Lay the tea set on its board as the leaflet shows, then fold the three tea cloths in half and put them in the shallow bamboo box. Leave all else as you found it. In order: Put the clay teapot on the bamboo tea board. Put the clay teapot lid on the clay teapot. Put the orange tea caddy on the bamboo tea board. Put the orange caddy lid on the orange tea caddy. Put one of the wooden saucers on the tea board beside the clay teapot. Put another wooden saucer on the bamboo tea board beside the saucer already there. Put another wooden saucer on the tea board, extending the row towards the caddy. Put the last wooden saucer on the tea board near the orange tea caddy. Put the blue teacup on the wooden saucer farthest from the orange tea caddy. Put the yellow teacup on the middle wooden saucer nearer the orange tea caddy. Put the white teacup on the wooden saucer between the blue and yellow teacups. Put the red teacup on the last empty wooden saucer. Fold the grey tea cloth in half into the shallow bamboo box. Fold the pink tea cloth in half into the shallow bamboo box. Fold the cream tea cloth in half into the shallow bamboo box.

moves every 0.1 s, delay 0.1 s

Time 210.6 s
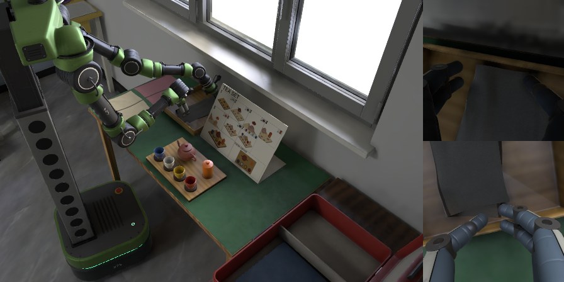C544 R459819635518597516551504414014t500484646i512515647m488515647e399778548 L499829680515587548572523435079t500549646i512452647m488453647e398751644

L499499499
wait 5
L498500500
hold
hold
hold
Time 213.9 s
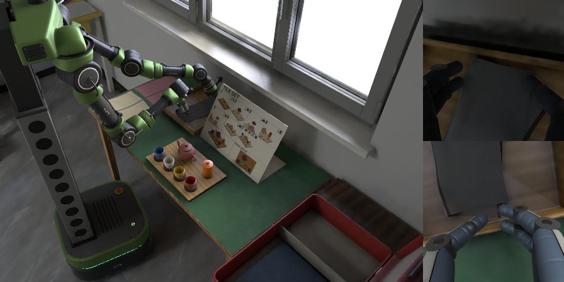C544 R459819634518597516551504414014t500484646i512515647m488515647e399778548 L500827676515587548572523435080t500550645i512452647m488453647e398751642

L495503507
L496504504
L498503502
hold
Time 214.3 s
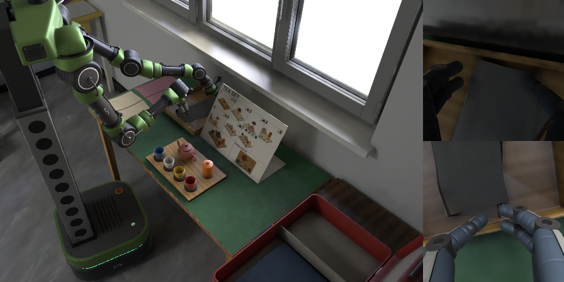C544 R459819635518597516551504414014t500484646i512515647m488515647e399778548 L499829678515587548572523435080t500550645i512452647m488453647e397751643

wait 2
L498499499
hold
L498500499
hold
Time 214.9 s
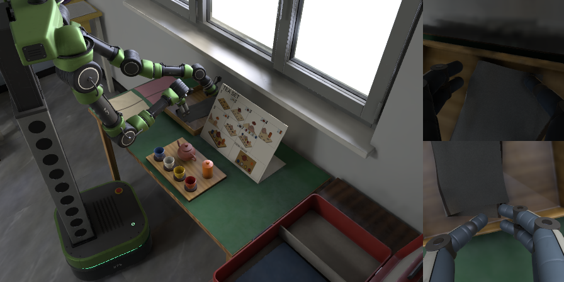C544 R459819635518597516551504414014t500484646i512515647m488515647e399778548 L499829678515587548572523435080t500550645i512452647m488453647e398751643

L499500500
L499500500
hold
L498501499t500499501
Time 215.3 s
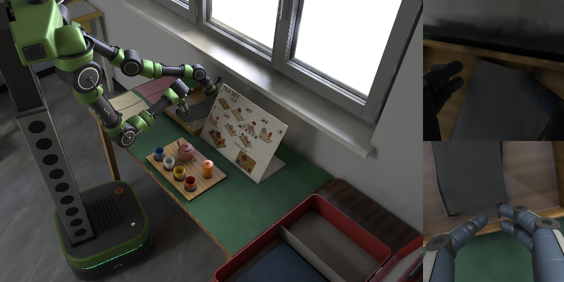C544 R459819634518597516551504414014t500484646i512515647m488515647e399778548 L500829678515587548572523435080t500550645i512452647m488453647e398751643

hold
L499501497
L499501495
L499501493
L499501492
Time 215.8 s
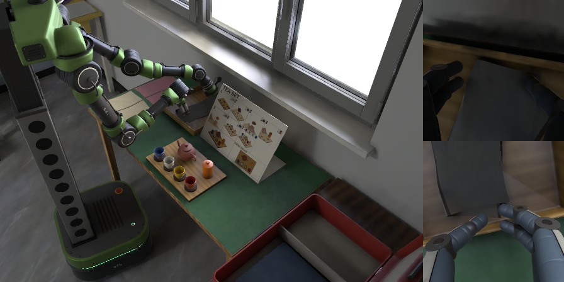C544 R459819635518597516551504414014t500484646i512515647m488515647e399778548 L500829677516587547572523435078t500547646i512452647m488453647e398750643

L499501491
L500501491t500502499
L500501491t500503499
L500500491
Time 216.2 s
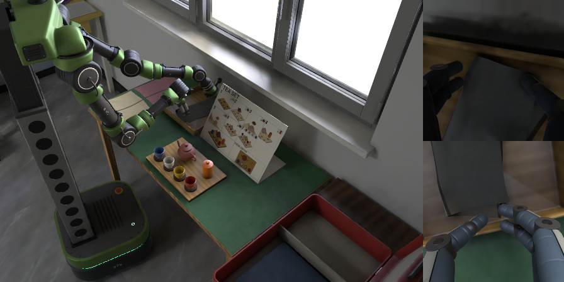C544 R459819635518597516551504414014t500484646i512515647m488515647e399778548 L500830674515587548572523435077t500547645i512452647m488453647e398750641

L500500491t500504500
L500500491
L500501492
L500501492t500503500
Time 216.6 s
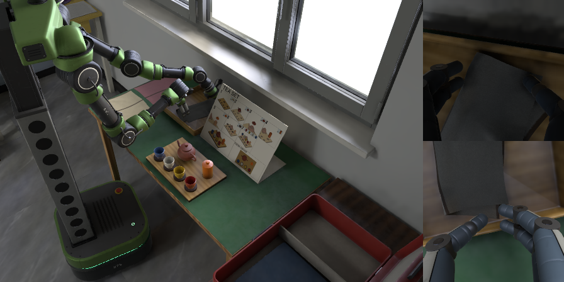C544 R459819635518597516551504414014t500484646i512515647m488515647e399778548 L501829672515587547572523435079t500549645i512452647m488453647e399750640

L499501492
L499500491
L499500491
L500501491t500503500
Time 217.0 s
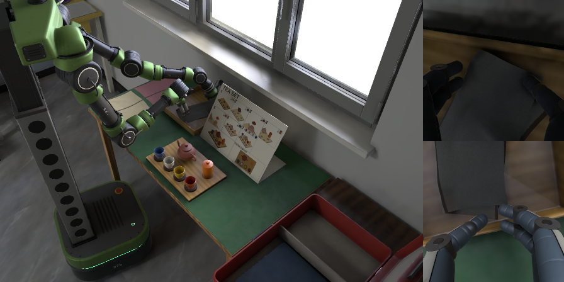C544 R459819635518597516551504414014t500484646i512515647m488515647e399778548 L502829669515587547572523435079t500549645i512452647m488453647e399750639

L500501491
L500501492
L499501494
hold
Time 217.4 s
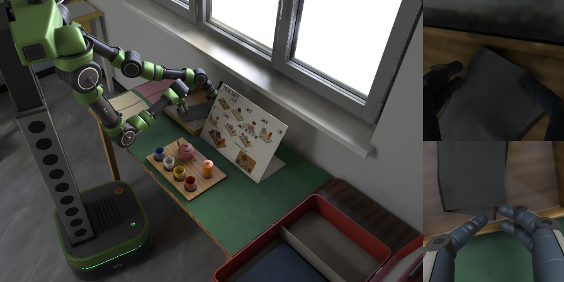C544 R459819634518597516551504414014t500484646i512515647m488515647e399778548 L502829667515587548572523435079t500549645i512452647m488453647e400749638

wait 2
R499497500 L498497498
R499495500t500499500i500501500m500501500 L497494498
R498492500 L497488499
R496490500t500496500i500504500m500503500 L495483500499500500500t500500501
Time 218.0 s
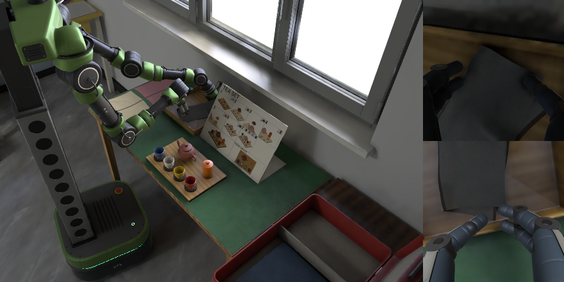C544 R459818635518597516551504414015t500483646i512515647m488516647e399778548 L502829667515587547572523435081t500551645i512452647m488453647e399751638

R492488501500500499500t500497500 L488480502496500497500t500495500i500503500m500503500
R488488502500500497500t500497500i500504500m500503500 L479478504492501494500t500497500i500502500m500501500
R484489503t500497500i500504500m500504500 L471479506490501492500t500497500i500503500m500503500
R482489504499501496500t500497500m500504500 L468478507488502491500t500493500i500507500m500507500
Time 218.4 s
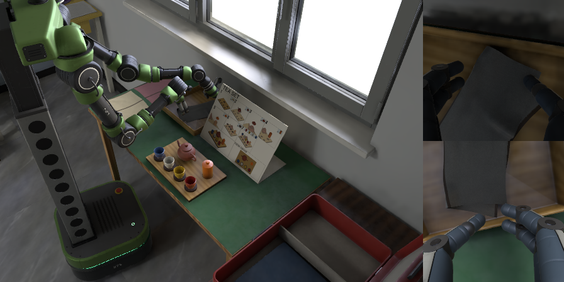C544 R457815635519597516551504414021t500480646i512519647m488518647e398778548 L500824667517588544572519434077t500548646i512454647m488454647e393757638

R481490504499501496500t500495500i500504500m500505500 L467479507488502490500t500498500i500501500m500501500
R481489504499501496500 L466479507488501490500t500495500i500504500m500504500
R481490504499501497500t500495500i500505500m500505500 L466479507488501490500t500501500i500498500m500498500
R480489504500501497500m500503500 L466479506488501491500t500500499i500499500m500499500
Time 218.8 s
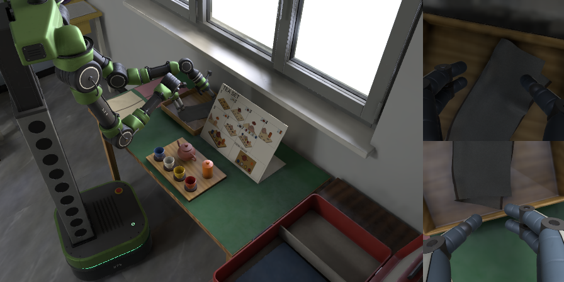C544 R451811636524596515550500414031t500475646i512523647m488524647e394779547 L488816669529591530572500431068t500544646i512458647m488458647e374770640

R480490504499500497500t500495500i500506500m500505500 L467479506488502491500t500501500
R481490504500500496500t500497500i500503500m500503500 L469481506488502491500
R486491503t500497500i500504500m500504500 L475484505491501493500
R490494502500501498500t500498500 L482489504494501495500
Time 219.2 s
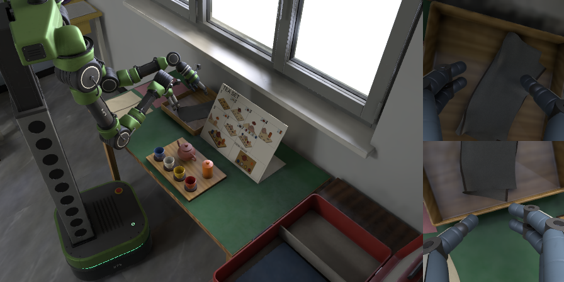C544 R445808638528595514550498413041t500470646i512529647m488528647e391780546 L478810671540590517570483431070t500545646i512457647m488457647e363775641

hold
L496497500498500499500
hold
R499499499
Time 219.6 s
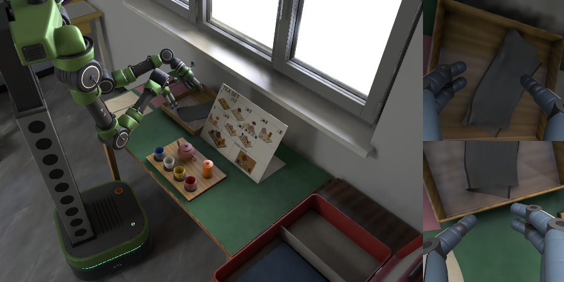C544 R443807638529595514549497413045t500469646i512531647m488530647e391780546 L475808671543589513569477431070t500545646i512457647m488457647e361776641

hold
hold
R503502499500498500500t500503499i500497499m500498499 L505502496503500501500
R509505498501497501500t500507498i500494498m500495499 L511505493505500503500t500501500i500499500m500499500
R517509498502494501500t500505500i500495500m500495500 L519509488508500506500
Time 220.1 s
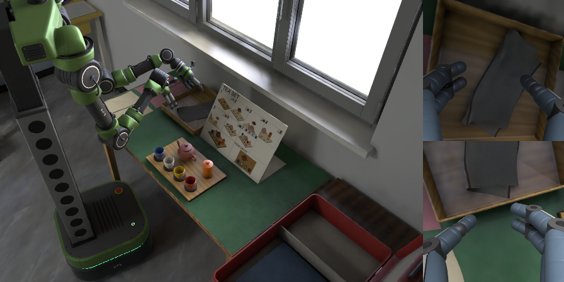C544 R443807638529595514550497413042t500470645i512529647m488529646e391780546 L475808671542590514569478431070t500545646i512457647m488457647e362775640

R522511498502493502500t500503500i500497500m500497500 L525511485510499508500t500502500i500498500m500498500
R525513498502492502500t500511497i500491498m500491498 L529512482512499509500i500498500m500498500
R527513497503492502500t500504500i500495500m500496500 L531513481513499509500t500502500i500497500m500497500
R526513497503492502500t500502501m500497501 L531513481513499509500t500502500
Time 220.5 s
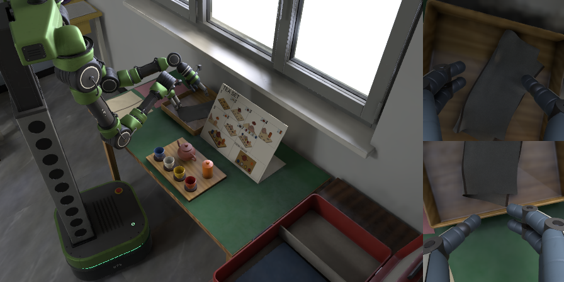C544 R451811638526595518556500417026t500479644i512522645m488522645e395779547 L483812667534591525571493430074t500546646i512455647m488455647e371772639

R526513497503492502500t500500502i500498501m500498501 L530513482513499509500t500502500i500497500m500498500
R523514498503491502500t500503501i500496501m500496501 L528514482512499509500t500502500i500498500m500498500
R521516498502492502500t500504500i500496500m500496500 L526515483512500508500
R517518498502494501500t500505500i500495500m500495500 L521517486509500506500
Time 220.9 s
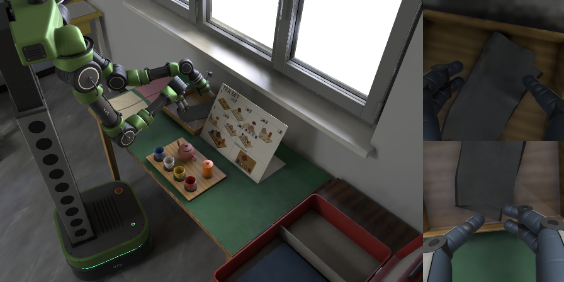C544 R459816637521595523564504423021t500481645i512519647m488519647e400778549 L493817662523590538572510431079t500548646i512452647m488453647e384764636

R513520498501496501500t500502500i500498500m500498500 L516518489506500504500
R508521499t500508497i500494498m500494498 L510518492
R504521500t500502499i500498499m500498499 L506518494
R501520500t500506498i500495498m500495498 L503518495
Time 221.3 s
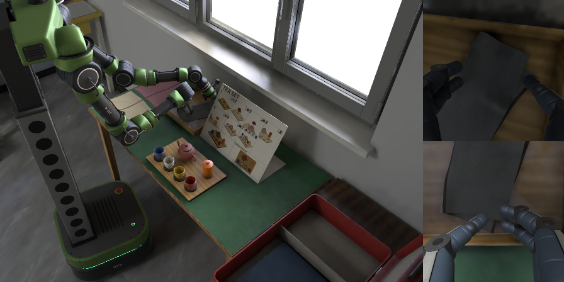C544 R463823637519595525568506426010t500487644i512514646m488514646e403777550 L499823658519588544571519432079t500549646i512452647m488452647e391759634

R499519500t500498501i500501501m500501501 L502517496
R499515499t500503500i500498500m500497500 L501513497
R499511499t500496502i500502501m500501501 L500509498
Rm500501501 L500504499
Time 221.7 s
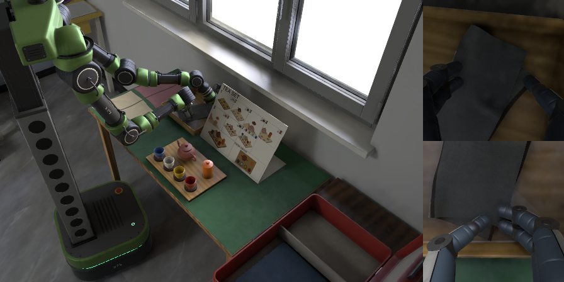C544 R464829637519595525568506427007t500488644i512512646m488512646e402777550 L500828657519588544571519432079t500549646i512452647m488452647e393757634

R499502500i500502501 L499501499
hold
hold
hold
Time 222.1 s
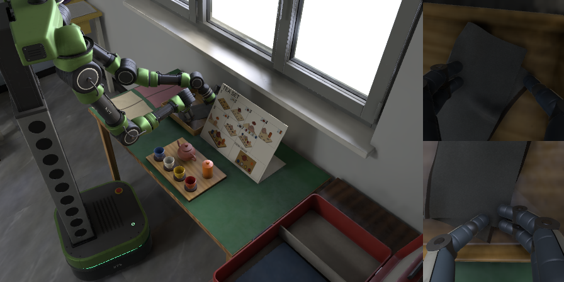C544 R463830637519595525567506426012t500485645i512514647m488514647e402777550 L500829657519588544571518432079t500549646i512452647m488452647e393757634

hold
R499501500 L499500500
L499501500
R499502500 L499501500
R499502499
R499503499 L499500500
